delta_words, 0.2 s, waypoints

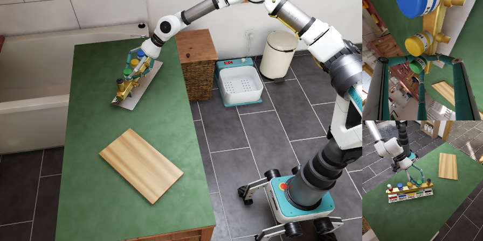R -242 920 919, -63 75 -19, 62 33 -71, 38, tips 0 -29 199, 18 9 197, -25 11 199. Base. Camera 1891, -1 81 59, 100 1 0

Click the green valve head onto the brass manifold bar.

R right 6 up 7 away 1 open 9t500495500i508505502m496503500
